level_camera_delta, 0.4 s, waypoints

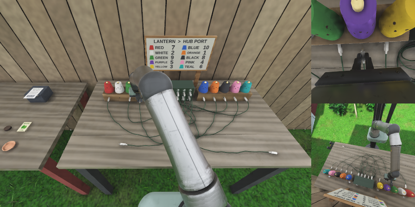R -108 647 663, -2 97 25, 100 0 4, 12. Base. Head 0 46. Camera 704, 0 72 70, 100 0 0

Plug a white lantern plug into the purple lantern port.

R500510507501504500489 B500500500
